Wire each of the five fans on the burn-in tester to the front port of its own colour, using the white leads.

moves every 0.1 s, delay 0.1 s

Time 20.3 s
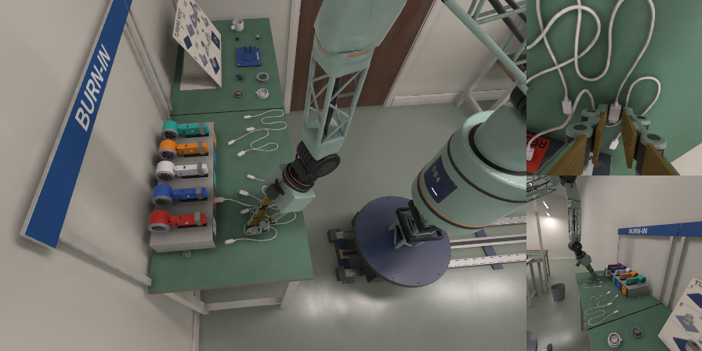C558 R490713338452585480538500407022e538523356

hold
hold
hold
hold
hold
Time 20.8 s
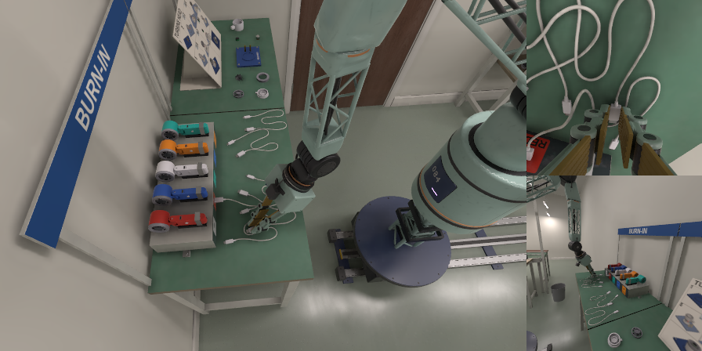C558 R490713338452585480538500407015e538523356

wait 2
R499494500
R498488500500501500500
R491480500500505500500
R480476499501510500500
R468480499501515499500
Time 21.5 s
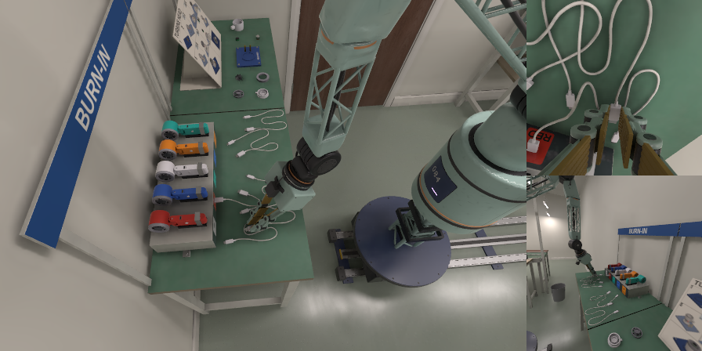C558 R488709338451585481535499406016e541519356

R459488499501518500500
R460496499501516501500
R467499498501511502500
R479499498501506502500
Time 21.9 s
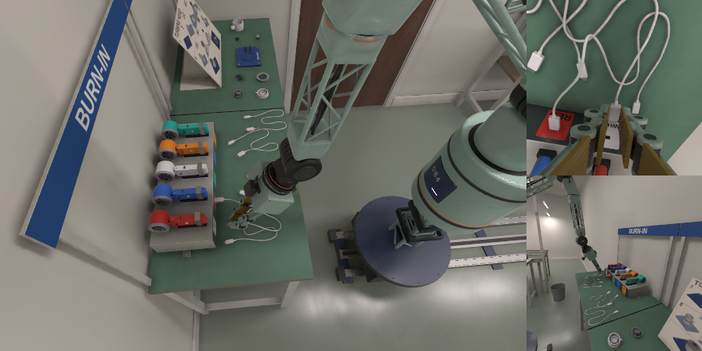C558 R473703338450586492514499401015e545516350

R488500499
hold
R498500500
hold
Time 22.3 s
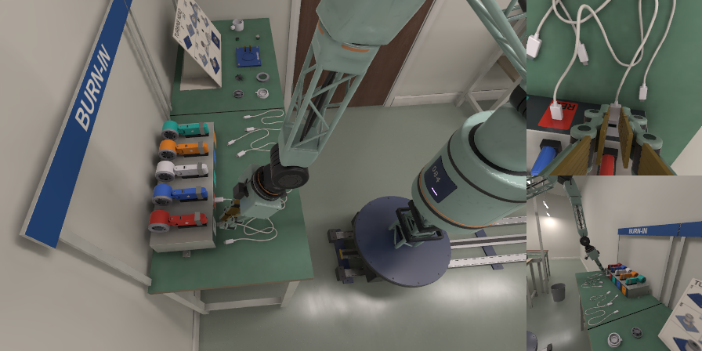C558 R467703338448585496508500400015e544517348

R500500500
hold
R498500500499500498500
R495500499499500496500
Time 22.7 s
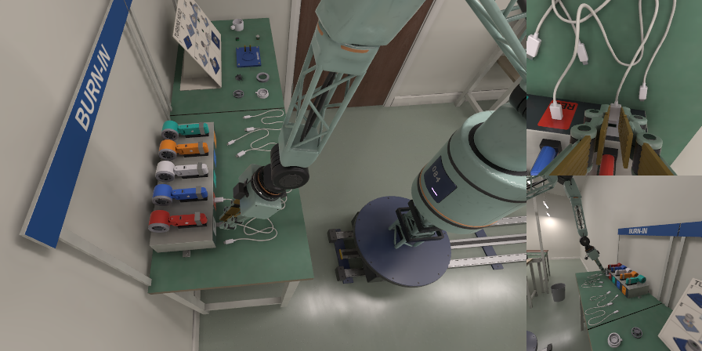C558 R467703337448585496508500400015e544517348

R493500499
R492499499500499498500
R491499499
R490499499
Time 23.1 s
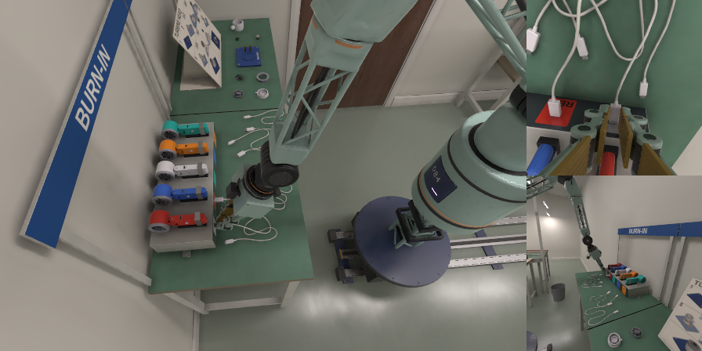C558 R464703337452588495509499400015e544517349

R489499499
R489499499
R492499499
hold
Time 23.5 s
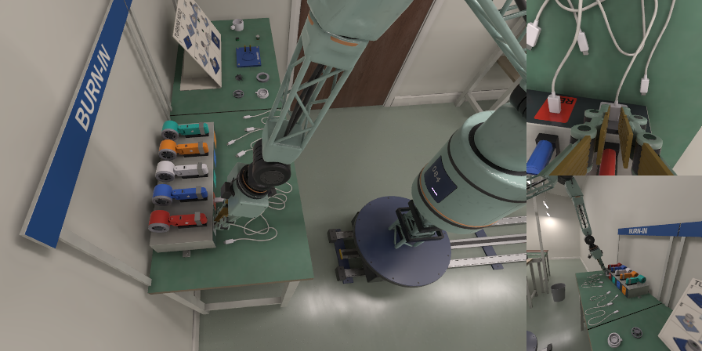C558 R462702337455589495509499400015e544518350

hold
R491499499
R490499499
hold
